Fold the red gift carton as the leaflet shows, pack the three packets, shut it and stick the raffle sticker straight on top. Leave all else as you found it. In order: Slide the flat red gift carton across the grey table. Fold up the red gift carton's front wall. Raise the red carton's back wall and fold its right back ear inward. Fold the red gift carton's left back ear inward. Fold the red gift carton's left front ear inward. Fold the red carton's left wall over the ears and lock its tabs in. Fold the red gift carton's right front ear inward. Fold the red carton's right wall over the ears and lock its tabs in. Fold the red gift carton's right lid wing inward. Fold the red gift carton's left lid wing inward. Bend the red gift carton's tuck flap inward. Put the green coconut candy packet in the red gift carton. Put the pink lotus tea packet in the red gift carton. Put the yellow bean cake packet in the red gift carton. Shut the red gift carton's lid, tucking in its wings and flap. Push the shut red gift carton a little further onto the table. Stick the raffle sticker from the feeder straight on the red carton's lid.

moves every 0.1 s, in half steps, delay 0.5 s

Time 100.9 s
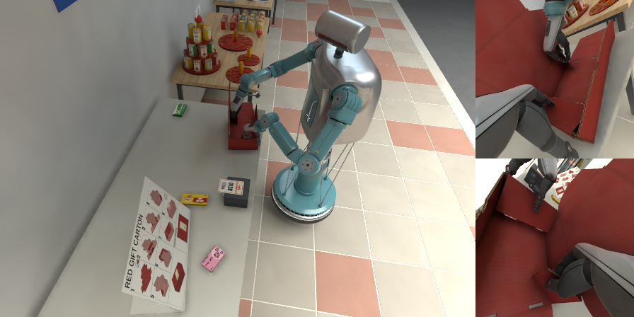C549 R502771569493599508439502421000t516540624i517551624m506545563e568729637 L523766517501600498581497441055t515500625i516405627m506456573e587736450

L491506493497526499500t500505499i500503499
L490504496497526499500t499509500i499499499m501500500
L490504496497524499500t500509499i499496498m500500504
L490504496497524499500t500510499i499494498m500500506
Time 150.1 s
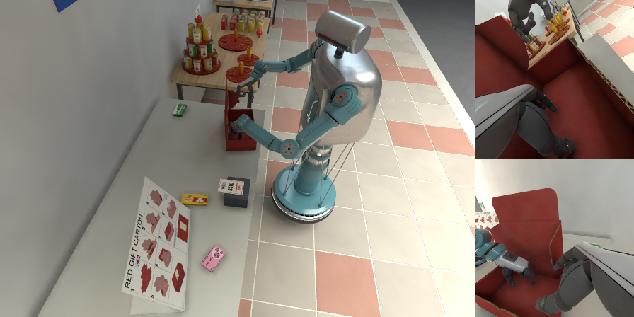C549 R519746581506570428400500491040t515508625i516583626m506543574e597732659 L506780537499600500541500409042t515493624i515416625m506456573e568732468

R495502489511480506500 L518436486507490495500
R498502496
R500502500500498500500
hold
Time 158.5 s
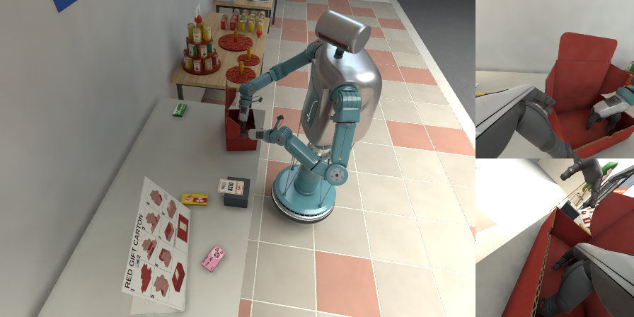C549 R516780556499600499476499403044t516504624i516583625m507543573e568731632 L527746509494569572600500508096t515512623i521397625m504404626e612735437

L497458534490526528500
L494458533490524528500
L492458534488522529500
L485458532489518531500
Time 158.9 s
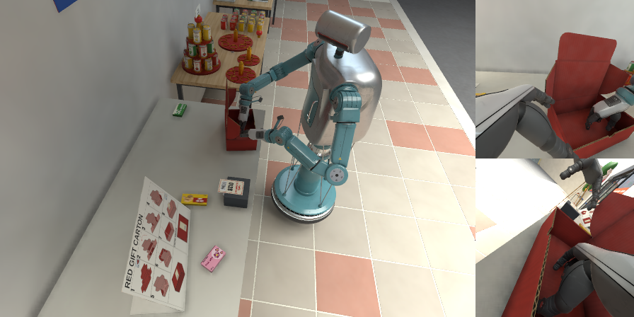C549 R516780556499600499476499403044t516504624i516583625m507543573e568731632 L527745510495570571600503505096t515513623i521395625m504394625e611734436

L479458533492514532500
L473460533492508532500
L466462532492504534500
L459462532493500535500
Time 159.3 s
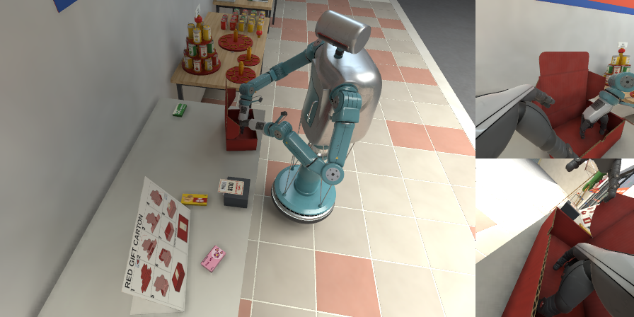C549 R516780556499600499476499403044t516504624i516584625m507543573e568731632 L527735517491575566595525484096t515513623i521395625m504394625e604732436

L454464530494496537500
L452462531495494539500
L450464532495494539500
L450466532494492537500
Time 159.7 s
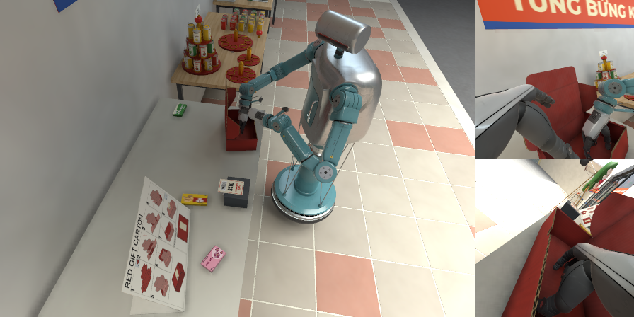C549 R516780556499600499476499403044t516504624i516584625m507543573e568731632 L522727523480576562587543476096t515513623i521395625m504394625e597734440

L452468531494492537500
L456470529493490535500
L460474528493486531500
L466480527494480526500
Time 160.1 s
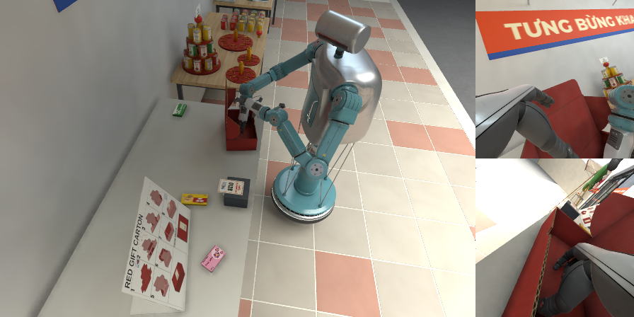C549 R516780556499600499476499403044t516504624i516584625m507543573e568731632 L513718529459570558573564475096t515513623i521395625m504394625e591738450

L473488524494474522500
L481496521496470517500e519534594
L486502519496466512500e522526588
L488506518497464508500e520518580
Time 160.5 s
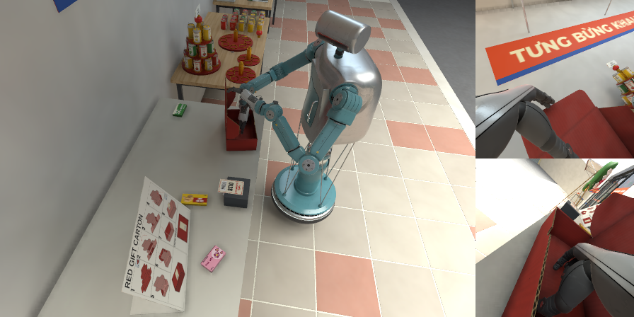C549 R516780556499600499476499403044t516504624i516584625m507543573e568731632 L502710536436558551554581476096t515513623i521395625m504394625e586742461

L488512518497466508500e520514574
L484526513498472505500e516508550
L476542506499484503500e506502510
L483548501e503500481
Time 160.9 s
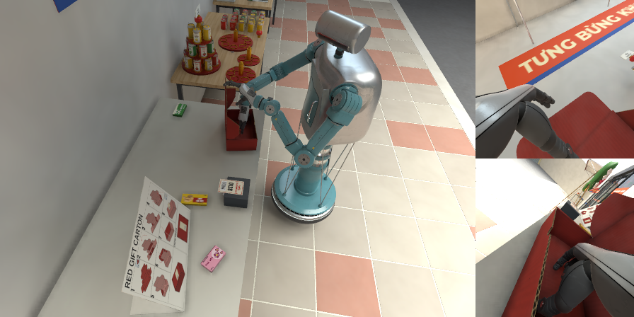C549 R516780556499600499476499403044t516504624i516584625m507543573e568731632 L497708540422551537547586482096t515513623i521395625m504394625e589748479

L502546499498498501500e510504472
L515546500500498506500e525510477
L513556501503498512500i500504502e541514489
L509564501504498520500i500510504e552516500
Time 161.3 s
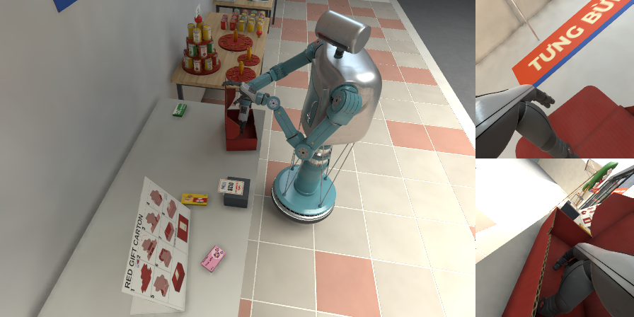C549 R516780556499600499476499403044t516505624i516584625m507543573e568731632 L494713542413547517546588491096t515513623i521395625m504394625e592750489

L512570502503500523500i500517507e549514499
L518572506502500521500i499523510e535510485
L524568505502500516500i498525511m500506502e520504474
L526544504501502513500i499522507e511500474
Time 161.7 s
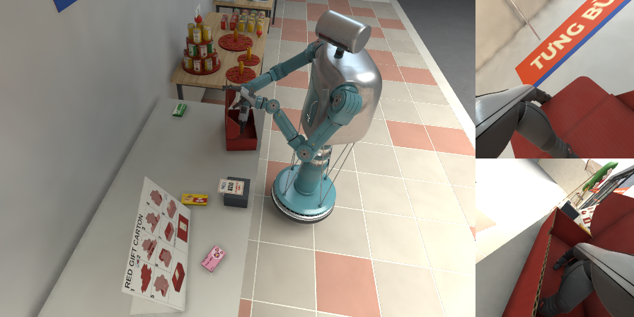C549 R516780556499600500476499403044t515505624i516584625m507543573e568731632 L496718542411542517541591493096t515513623i521384620m504394625e596751485

L518544501498502501500i499516504
R502524506 L513528499498500490500e517502493
R500514506 L519488499497498482500i500505501m500499500e524504501
R500490506 L534452499496498480500i500503501e522502495
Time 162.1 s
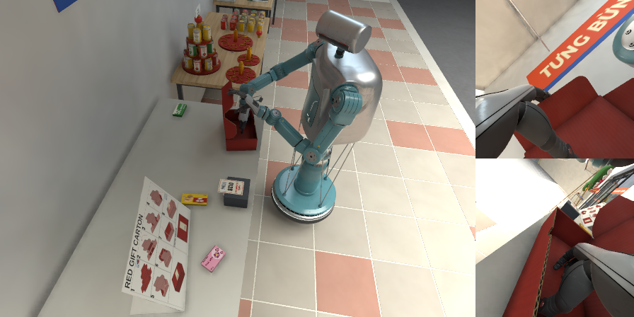C549 R516780556499600500476499403044t515505624i516584625m507543573e568731632 L501728543405525518525597496096t515513623i522389622m504393625e604753483

R501456508 L553440502497500482500i500500501e510498483
R501418508t499500500i500501500m500500502 L555452503498502486500i500498499e502496478
R504398514 L542472502499500492500i500496499e503498486
R504400526 L522488502498500496500i500494498
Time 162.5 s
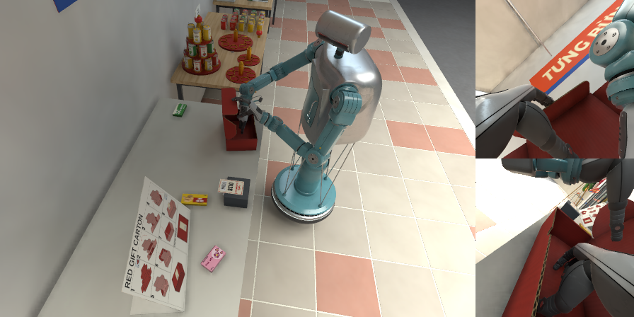C549 R516780556500600500476500403043t516506624i516585625m507543573e568731632 L506732544405527518527596495096t515512623i521403627m504394625e607754481

R503418549 L509496501i500492497
R502440573499502498500 Li500493498
R501462595
R499476607500504500500
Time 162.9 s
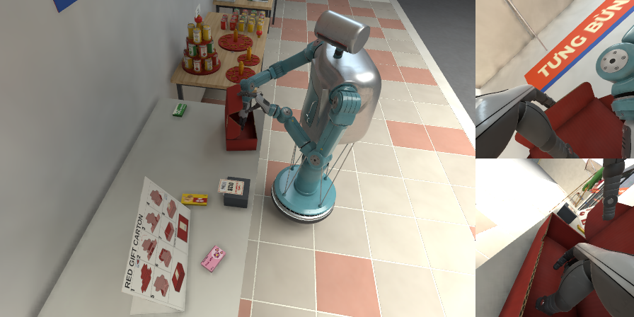C549 R516769558500600500476500403042t515508625i516586625m507543574e566727636 L516723544409537518536593494096t515512623i521404627m504393625e608754478

R499480611502504499500 Li500497499
R499484591
R500492548
hold
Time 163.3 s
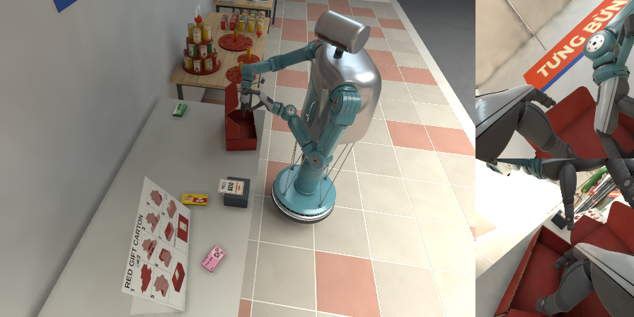C549 R517752572500600499475499403043t515507625i516587625m507543574e568721647 L518722544409538518537593493096t515512623i521397625m504393625e609754477

hold
hold
R500502500
hold
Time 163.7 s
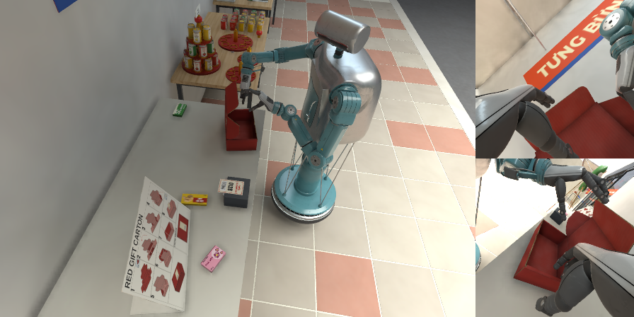C549 R517749590500600500473500404043t515507625i516587625m507543575e574716658 L518722544409537518537593493096t515512623i521394624m504393625e609754477

L502500499
L503498501
R503500501
hold
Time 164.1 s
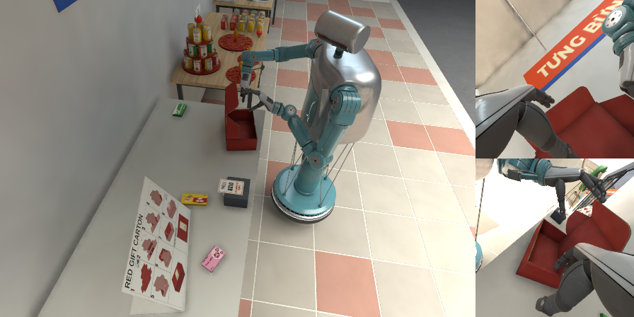C549 R517749590500600500473500404043t515507625i516587625m507543575e574716658 L518722544409537518537593493096t515512623i521394624m504393625e609754477

hold
hold
hold
Rt500496500i501505501m499500508
Rt500490501i503511501m498506527
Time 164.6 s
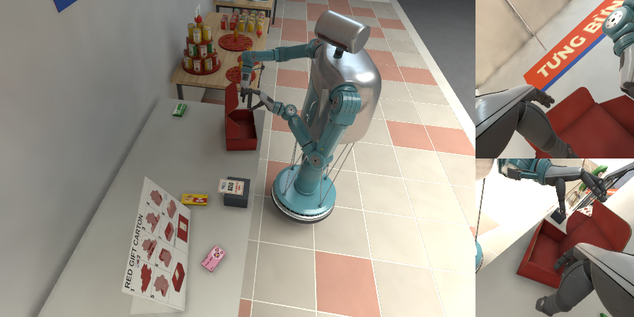C549 R517749590500600500473500404043t515507625i516587625m507543575e574716658 L518722544409537518537593493096t515512623i521394624m504393625e609754477

Rt500484499i504513500m498532545
Rt501485498i505511499m498554541
Ri503509498m498549524
Rm501535506
Rm501517500
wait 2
